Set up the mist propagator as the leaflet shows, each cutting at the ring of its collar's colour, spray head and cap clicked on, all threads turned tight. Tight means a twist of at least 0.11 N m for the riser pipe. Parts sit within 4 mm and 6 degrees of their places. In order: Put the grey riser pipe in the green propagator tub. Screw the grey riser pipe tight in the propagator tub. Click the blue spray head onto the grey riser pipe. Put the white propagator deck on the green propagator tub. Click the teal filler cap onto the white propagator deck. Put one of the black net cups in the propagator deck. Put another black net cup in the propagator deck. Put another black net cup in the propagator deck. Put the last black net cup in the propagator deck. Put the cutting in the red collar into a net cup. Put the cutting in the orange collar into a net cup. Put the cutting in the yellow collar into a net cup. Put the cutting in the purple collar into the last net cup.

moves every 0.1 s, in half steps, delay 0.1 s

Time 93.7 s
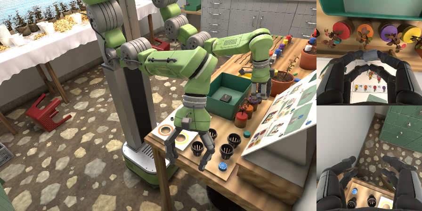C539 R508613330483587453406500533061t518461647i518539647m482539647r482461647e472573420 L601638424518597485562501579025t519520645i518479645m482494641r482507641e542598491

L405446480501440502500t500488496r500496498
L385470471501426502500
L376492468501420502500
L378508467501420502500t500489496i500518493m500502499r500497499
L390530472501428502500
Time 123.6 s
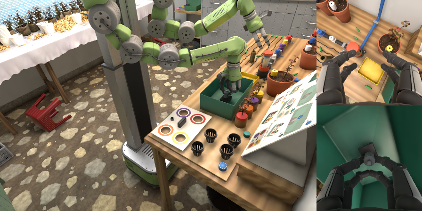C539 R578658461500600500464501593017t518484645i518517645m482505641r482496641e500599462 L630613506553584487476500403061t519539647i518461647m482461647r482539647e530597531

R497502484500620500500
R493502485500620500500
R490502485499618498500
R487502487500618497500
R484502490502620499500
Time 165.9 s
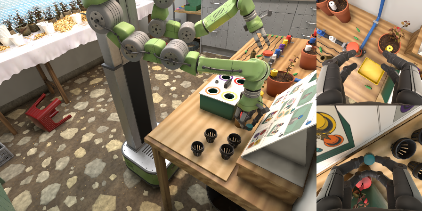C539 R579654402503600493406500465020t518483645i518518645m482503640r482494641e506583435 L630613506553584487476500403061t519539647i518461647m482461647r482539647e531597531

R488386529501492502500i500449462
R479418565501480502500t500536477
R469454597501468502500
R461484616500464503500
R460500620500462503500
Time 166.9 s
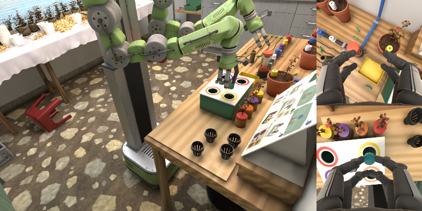C539 R566631445506600495433500425019t518483645i518518645m482503640r482494641e487585456 L630613506553584487476500403061t519539647i518461647m482461647r482539647e531597531

R461508616501464502500
R469520591501472502500
R479528559501480502500
R489522527501490502500
R496508508
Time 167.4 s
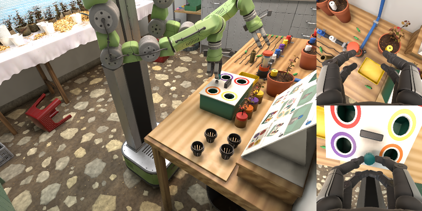C539 R559636471506600496457499410019t518483645i518518645m482503640r482494641e479589465 L630613506553584487476499403061t519539647i518461647m482461647r482539647e531597530

hold
hold
hold
hold
hold
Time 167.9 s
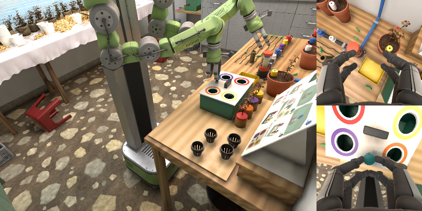C539 R559637472506600497458500409019t518483645i518518645m482503640r482494641e479589466 L630613506553584487476500403061t519539647i518461647m482461647r482539647e531597530

hold
R497506500
R497514500502500499500
R496518498
R494516500
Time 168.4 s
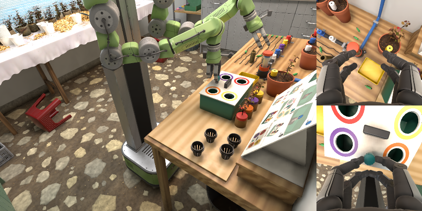C539 R559639472507600497458500409019t518483645i518518645m482503640r482494641e479590466 L630613506553584487476500403061t519539647i518461647m482461647r482539647e531597530

R497516500
R497516500
R497516500
R497518500
R497520500
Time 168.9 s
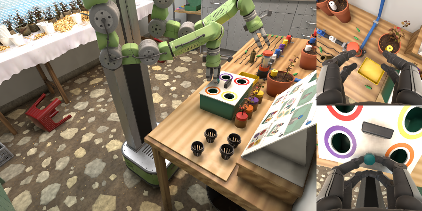C539 R559643472507600498458501409019t518483645i518519645m482503640r482494641e478593465 L630613506553584487476500403061t519539647i518461647m482461647r482539647e531597530

R497524500
R496524498
R496520498
R496514498
R496506498
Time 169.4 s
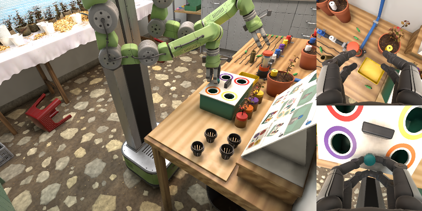C539 R559644472508600497458501409019t518484644i518519645m482503640r482494641e478594466 L629613506553584487476499403061t519539647i518461647m482461647r482539647e531597530

R496502498
R496500498
R494500500
hold
hold
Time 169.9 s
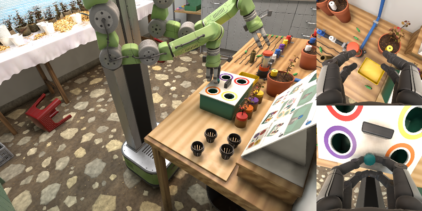C539 R559643472507600497458500409019t518484644i518519645m482503640r482494641e478593466 L630613506553584487476500403061t519539647i518461647m482461647r482539647e531598530

R497510500
R497520500
R497528500
R496534498
R496534498
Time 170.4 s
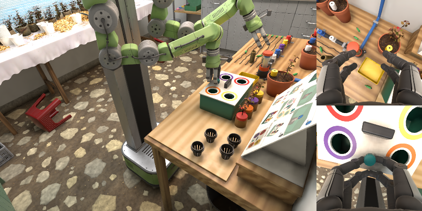C539 R559644472509600497458501409019t518484644i518519645m482503640r482494641e478594466 L629613506553584487476500403061t519539647i518461647m482461647r482539647e531597530

hold
R496520498
R496510498
R496502498
R494496500
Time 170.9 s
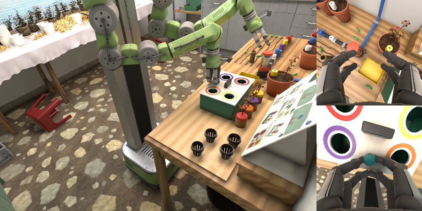C539 R559644472508600497458501409019t518484644i518519644m482503640r482494641e478594466 L630613506553584487476500403061t519539647i518461647m482461647r482539647e531598530

R494496500
hold
hold
hold
R497498500
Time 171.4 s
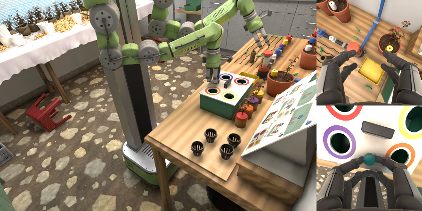C539 R558644472507600497459500409019t518483644i518518645m482503640r482494641e478593466 L630613506553584487476500403061t519539647i518461647m482461647r482539647e531597530

Rt500527486i500461478m500475483r500527482
Rt500508497i500487496m500492496r500509496
Rt500499500i500500501m500500501r500500501
R497498500t500499500i500501500m500501500r500499500
R497490500t500499499m500501499r500499499
R496456495t500499499i500501499m500501499r500499499
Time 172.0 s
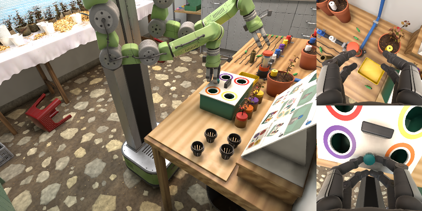C539 R558643472506600497458500409024t518480645i518521646m482506641r482492642e478593466 L630613506553584487476500403061t519539647i518461647m482461647r482539647e531597530

R495430481499500496500t500494500i500506499m500509501r500491501
R487446443494502490500t500486502i500513501m500521505r500480504
R475482408491506484500t500482502i500518502m500527506r500474505
R471506388492506481500t500480501i500519501m500528504r500473503
R472516385489506481500t501485500i500516500m500522501r500479501
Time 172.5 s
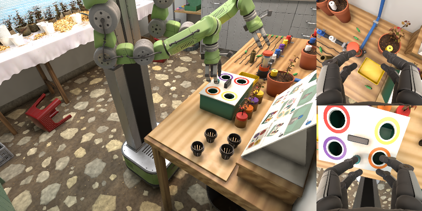C539 R556633458515599493456501410055t518464646i518535647m482529646r482471646e473591462 L630613506553584487476499403061t519539647i518461647m482461647r482539647e531597530

R475518386489506481500t501492500i500509500m500514500r500487500
R474520388489506481500r500493500
R474520388488506479500
R473520387486508480500
R473518387486508480500m500501500
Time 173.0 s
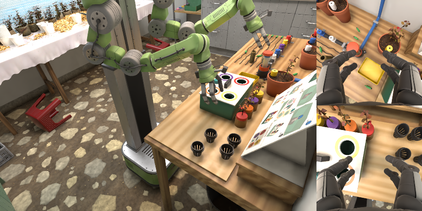C539 R550638427532593483452501412078t519453646i518547647m482546646r482454646e459600457 L630613506553584487476499403061t519539647i518461647m482461647r482539647e531597530

R473520387486506480500
R473520387488506479500
R475522393489506481500
R482530419490506485500
R489534449492504491500
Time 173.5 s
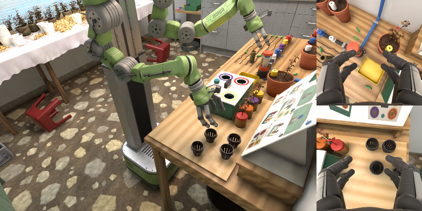C539 R544644398546584472447501415078t519453646i518547647m482547646r482453646e451607455 L630613506553584487476500403061t519539647i518461647m482461647r482539647e531597530

R494522477
hold
hold
hold
R498500501
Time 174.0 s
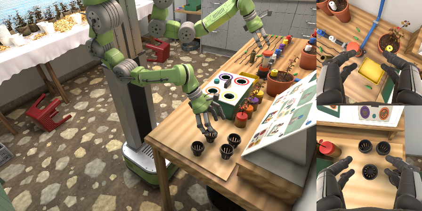C539 R543647393548582469446500416078t519453646i518547647m482547646r482453646e450609455 L630613506553584487476500403061t519539647i518461647m482461647r482539647e531597530

hold
R500502503
hold
hold
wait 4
R494524500t500506500i500495500m500494500r500506500
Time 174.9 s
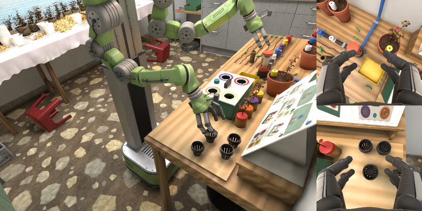C539 R543648393548582469446500416078t519453646i518547647m482547646r482453646e450609455 L630613506553584487476500403061t519539647i518461647m482461647r482539647e531597530

R492546499t500511500i500489500m500488500r500512500
R494548500t500511500i500488500m500488500r500512500
R497532500499500498500t500512500i500488500m500488500r500512500
R498516501t500512500i500488500m500488500r500512500
R498504501t500512500i500488500m500488500r500512500
